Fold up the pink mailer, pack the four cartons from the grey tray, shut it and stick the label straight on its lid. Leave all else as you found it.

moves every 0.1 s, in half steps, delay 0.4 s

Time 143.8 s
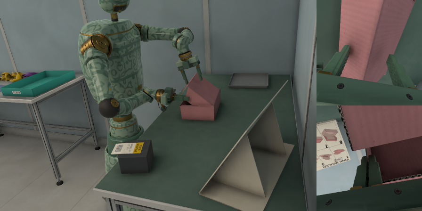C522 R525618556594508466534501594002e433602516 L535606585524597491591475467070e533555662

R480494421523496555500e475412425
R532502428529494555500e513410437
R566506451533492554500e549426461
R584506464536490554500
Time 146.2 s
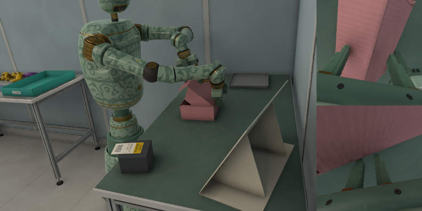C522 R562632562514591540531458585020e483574536 L534605587526596491590472467070e534554663

L510528499507498523500
L507524499510498526500
L501526501505500509500
L493530504496500487500e495528507
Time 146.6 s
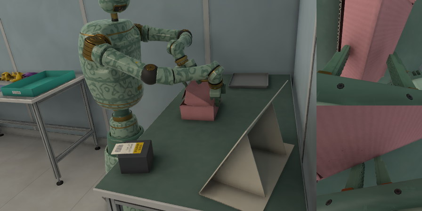C522 R561632563514591539531458585020e482575534 L535612586536593487587462468070e533559664

L483528508494500484500
L478522509
L480518508504500507500
L480518508509500522500
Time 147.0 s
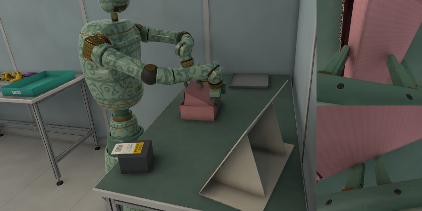C522 R561632563514591540531458585020e481575534 L536618586521597492592477467070e532562662

L481522506509500527500
L483530505507500523500
L489528502505500514500
L493520501
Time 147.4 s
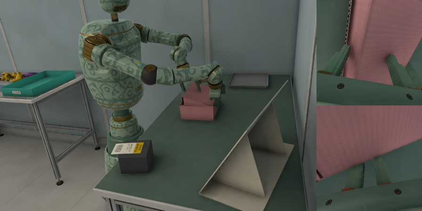C522 R561632563514591540531458585020e481576534 L532622588526596491591473467071e532566664

L496512501
hold
hold
R507464469489492491500 L504464510503500506500
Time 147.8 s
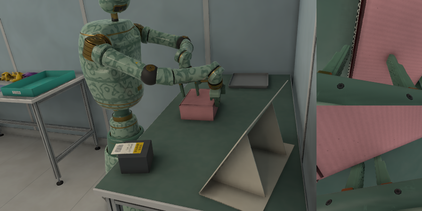C522 R561632563514591540531458585020e481576534 L529628588511599496593488466070e531569663

R509428438478484482500 L513428526504500507500
R486414429475480479500 L530432551501500507500
R454426434474478480500e446474411 L544458579501500507500
R422454441474480480500 L554472592503500506500
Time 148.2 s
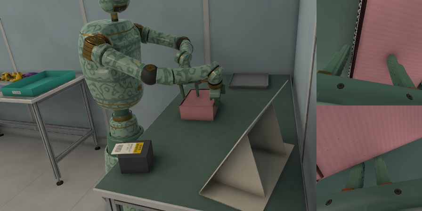C522 R561632563514591540531458585020e481576534 L529628588511599496593488466070e530569663

R399482446475480482500 L557474592503500506500
R388496448475480482500 L554474589503500506500
R385496451477480483500 L555474590503500506500
R385498451477482483500 L555476593504500504500
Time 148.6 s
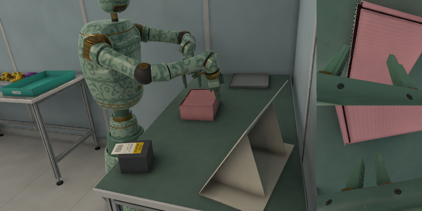C522 R557616549523594525513471595020e474570520 L535617599506600497594493466070e534561673

R386498449478482482500 L551478586504498504500e490492560
R386498449478480482500 L530484551
R386498449477480483500 L509494519501500501500
R388498448475482482500
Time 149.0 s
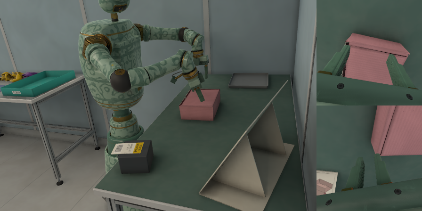C522 R535613537535593511497490599020e451570501 L548612618502600499594498466070e535558691

R389498447475482482500
R391496445478482482500
R392496441478482482500
R397496437475482482500
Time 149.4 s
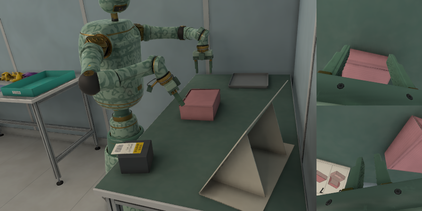C522 R511612527547588500483509598020e422564492 L555608630500600500594500466070e533557699

R397494437475482482500e397396556
R394492445477482481500e393428570 L500500500
R389492458477480481500e384464587
R386494464477480481500
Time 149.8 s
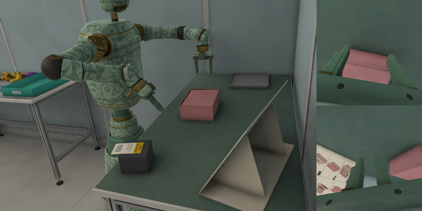C522 R488612515559580491473530591020e392543493 L555609630500600500594500466070e533557699

R387496465477480481500
R390498459477482481500
R390500454475482482500
R392500450475480482500
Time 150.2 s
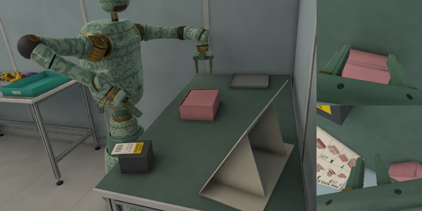C522 R464610503571569486467551579020e369527508 L555609630500600500594500466070e533557699

R395498450477480481500e469550564
R417502448471482477500e487552528
R446508447463482474500e500564500
R487516450456484472500e509576483
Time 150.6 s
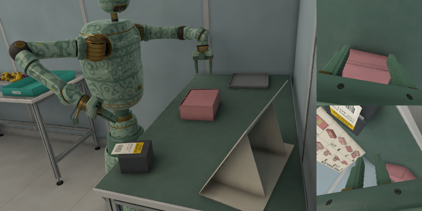C522 R440609494582555485465569563020e347536534 L555609630500600500594500466070e533557699

R516522455453486472500e520578468
R532526458450488472500e530582459 Le500500500
R532524460455490474500e536584465
R521514475471494483500
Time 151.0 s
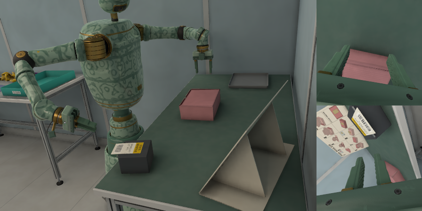C522 R422610484592538487470586541020e343548543 L555609630500600500594500466070e533557699

hold
hold
hold
R501502499543504496510
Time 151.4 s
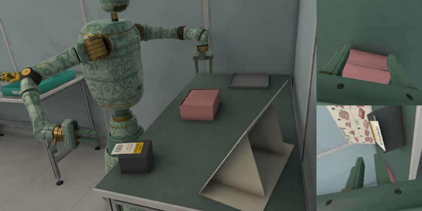C522 R426616475598513487487599506020e349566536 L555609630500600500594500466070e533557699

R503506497585508490500
R506506497603512488500
R506506497604512489500
R504506499604510489500
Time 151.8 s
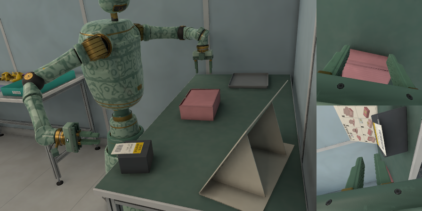C522 R427616474599510487490599502020e350569535 L555609630500600500594500466070e533557699

R504506499603510488500
R507506499603512488500e515482472
R507506499604512489500e504502496
R506506500603510488500e497518511
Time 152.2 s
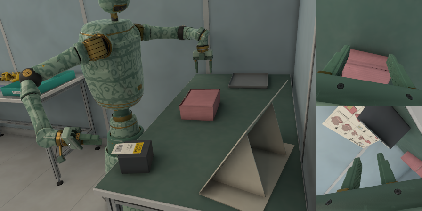C522 R428618473599510487501576565030e352562527 L555609630500600500594500466070e533557699

R504506499603510488500
R506506497605510488500
R506506497605510488500
R507506499603510488500
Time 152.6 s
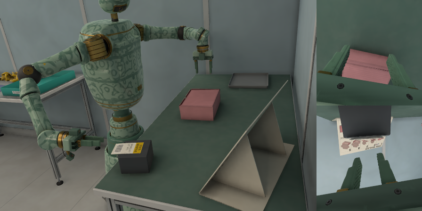C522 R430619473599510487512508599030e355558522 L555609630500600500594500466070e533557699

R507506499603510488500
R506506497604510489500
R506506497598508489500
R516510499561506490500
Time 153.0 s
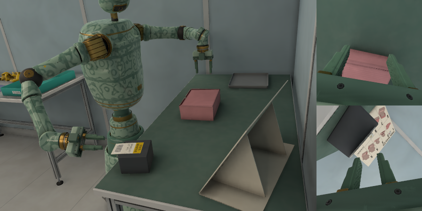C522 R431621472599509487516435574030e355563523 L555609630500600500594500466070e533557699

R527516497522502494500
R534514496
R534510496
R534506496
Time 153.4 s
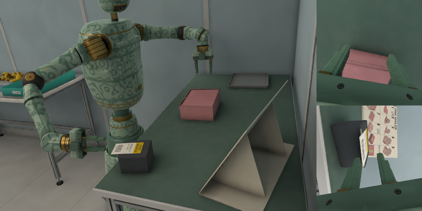C522 R433622472599509487510401509030e355567525 L555609630500600500594500466070e533557699

R531502496
R520500498
hold
hold
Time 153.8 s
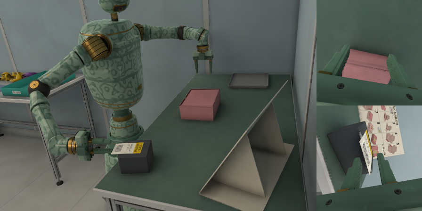C522 R439625471599507487507400499030e357577528 L555609630500600500594500466070e533557699

hold
R500502500500500500470
R500504500
R500504500
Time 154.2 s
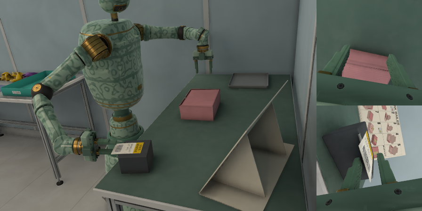C522 R444626470599507487507400499030e359581529 L555609630500600500594500466070e533557699

R500496500
R499492501
R497486500
R496482501e493496507
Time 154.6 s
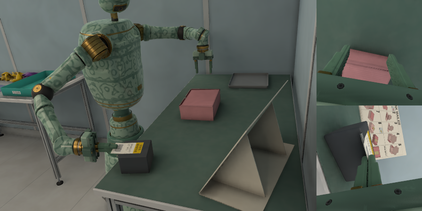C522 R444626470599507487507400499000e359581529 L555609630500600500594500466070e533557699

R491478502e490492507
R483462502e480476510
R476442503
R469434504
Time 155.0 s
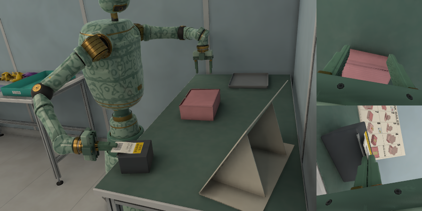C522 R444624470599507487507400499000e359581529 L555609630500600500594500466070e533557699

R470436506
R483460502
R494486500
hold
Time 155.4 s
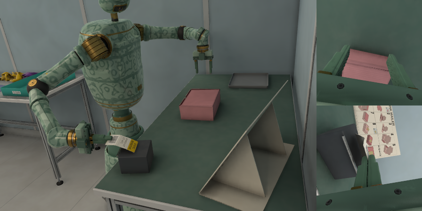C522 R439615471599508487508400499000e354576532 L555609630500600500594500466070e533557699

R500498500
hold
Re500488492
R499500501e501466477
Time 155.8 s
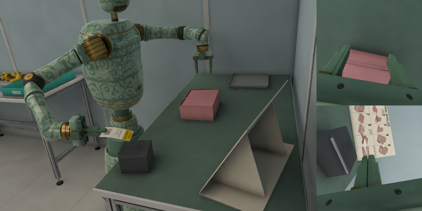C522 R436608471599508487508400499000e351569533 L555609630500600500594500466070e533557699

Re503454470
Re507454466
R499500501e509456465
Re514456465
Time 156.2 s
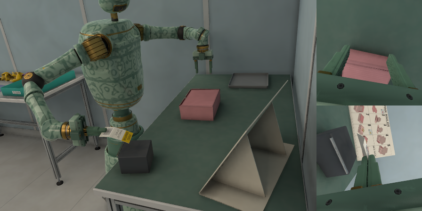C522 R436608471599507487507400499000e351568533 L555609630500600500594500466070e533557699

Re517456465
Re520458466
R500500500e526460463
Re529460463
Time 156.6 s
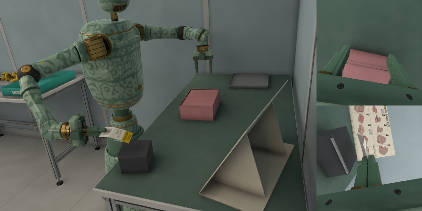C522 R436608471599507487507400499000e352559526 L555609630500600500594500466070e533557699

R497500500e533466462
Re534468463
Re535468468
Re538472468
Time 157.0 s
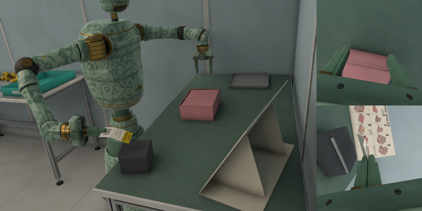C522 R436608471599507487507400499000e356549518 L555609630500600500594500466070e533557699

R500500500501502499500e541474468
Re537480472
Re537484475
Re538484476
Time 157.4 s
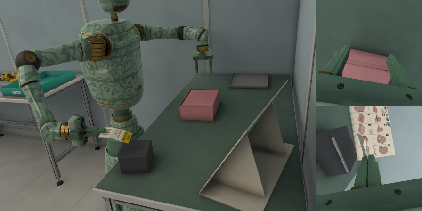C522 R436608471599507487507400500000e364542510 L555609630500600500594500466070e533557699

Re536490478
Re532492482
R499498501e535490482
Re533492483
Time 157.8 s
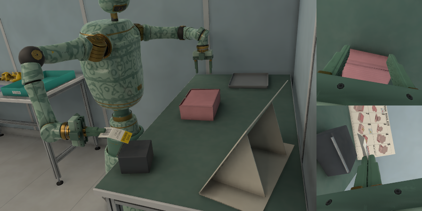C522 R436608471599507487507400499000e372538504 L555609630500600500594500466070e533557699

R499500501e532496484
Re525498488
Re523498490
Re527498489
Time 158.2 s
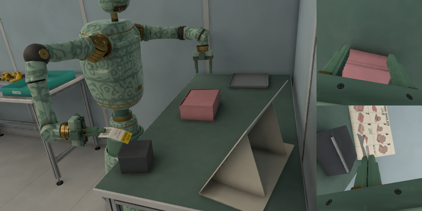C522 R436608471599507487507400499000e379535500 L555609630500600500594500466070e533557699

R499500501e526498490
R509500513500502500500e520496492
R539498546500504500500e511486498
R564500577500504500500
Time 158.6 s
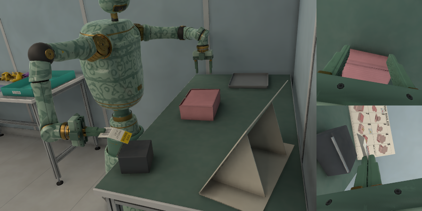C522 R436608471599507487507400499000e385535497 L555609630500600500594500466070e533557699

R574500590500504500500
R575500591500504500500
R577500590500504500500
R577500590500504500500
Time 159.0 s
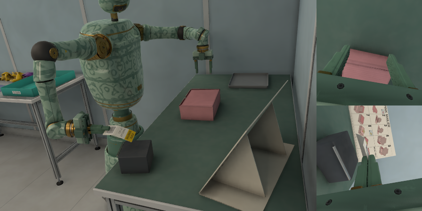C522 R442608478599507485507400499000e389533495 L555609630500600500594500466070e533557699

R574500590
R575500591501502501500
R575500591501504501500
R575500591500504500500
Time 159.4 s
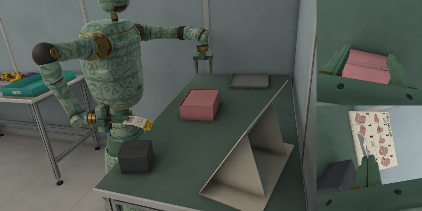C522 R458609497598507481507400499000e390535495 L555609630500600500594500466070e533557699

R574500590500504500500
R574500590500504500500
R575498591
R575500591499502501500
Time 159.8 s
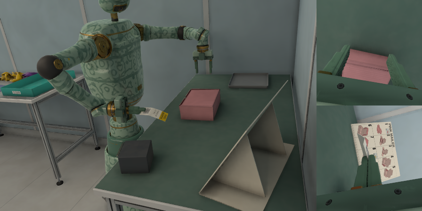C522 R475609515597508478507400498000e391546493 L555609630500600500594500466070e533557699

R574500590500504503500
R574500590500504500500
R575500591500504500500
R575500591500504500500
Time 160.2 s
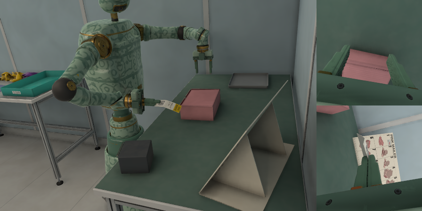C522 R491610534596507474507400498000e398570496 L555609630500600500594500466070e533557699

R575500591500504500500
R575500591500504500500e585568593
R574500590500504500500e586552595
R574500590500504500500
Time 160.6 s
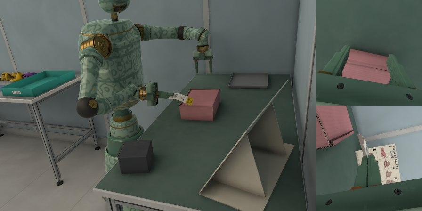C522 R507610553595508470508400498000e412596508 L555609630500600500594500466070e533557699

R575500591500504500500
R563498578
R532498544500500500500
hold
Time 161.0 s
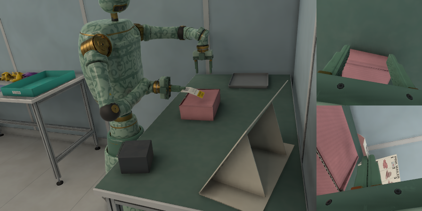C522 R524610572594508467508400497000e430612528 L555609630500600500594500466070e533557699

hold
R500500500
R503510500 L499502484500500500460
R502536496 L498506442500500500460
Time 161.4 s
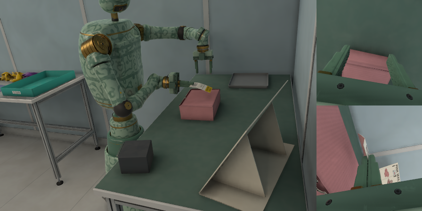C522 R534611584593509465508400497000e442616545 L555609630500600500594500466070e533557699

R499552493500502500500 L497508405500500500460
R496544496 L495508391500502500470
R493528504e499500499 L495508391499502499500
R491520505 L497508392
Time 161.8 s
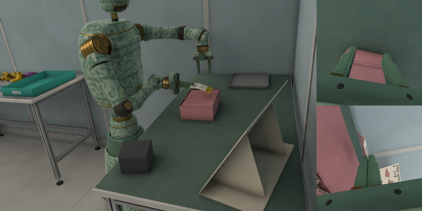C522 R534612584593508465508400497000e442616545 L555609627500600500594500466034e534557698

R493518501 L497510392
L495514391
R497502500 L492528399499502499500
L488554422
